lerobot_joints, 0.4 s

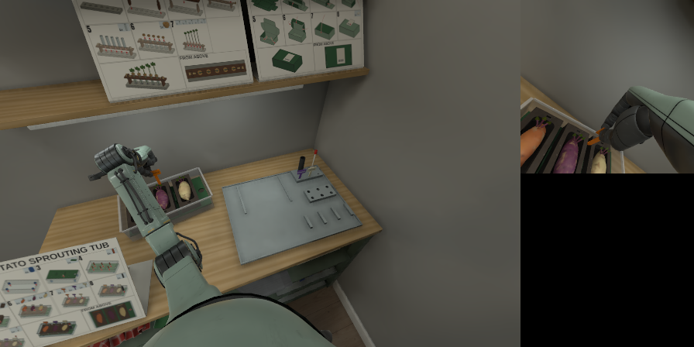R joints -25 43 84 -21 -83 14, 784 257 224, 18 -11 -98, 98 6 17, 0, tips 20 48 148, 22 65 150, 8 54 75, -13 52 67. Torso joints 676. Base. Camera 108 -22 798, 68 -19 -71, -27 -96 0
{"j1.pos": -25.3, "j2.pos": 42.5, "j3.pos": 83.9, "j4.pos": -21.3, "j5.pos": -83.5, "j6.pos": 14.2, "grip.pos": 0, "thumb_x.pos": 19.5, "thumb_y.pos": 47.9, "thumb_z.pos": 148.4, "index_x.pos": 22.0, "index_y.pos": 64.7, "index_z.pos": 150.3, "middle_x.pos": 8.3, "middle_y.pos": 53.7, "middle_z.pos": 75.3, "ring_x.pos": -13.5, "ring_y.pos": 51.6, "ring_z.pos": 67.1, "t1.pos": 676.1, "forward.pos": 0.0, "left.pos": 0.0, "turn_left.pos": 0.0}

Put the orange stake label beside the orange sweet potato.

{"j1.pos": -31.7, "j2.pos": 50.9, "j3.pos": 65.4, "j4.pos": -24.8, "j5.pos": -76.9, "j6.pos": 22.4, "grip.pos": 0, "thumb_x.pos": 21.5, "thumb_y.pos": 56.4, "thumb_z.pos": 145.9, "index_x.pos": 23.3, "index_y.pos": 55.3, "index_z.pos": 147.1, "middle_x.pos": 8.3, "middle_y.pos": 53.7, "middle_z.pos": 75.2, "ring_x.pos": -13.5, "ring_y.pos": 51.6, "ring_z.pos": 67.0, "t1.pos": 676.1, "forward.pos": 0.0, "left.pos": 0.0, "turn_left.pos": 0.0}
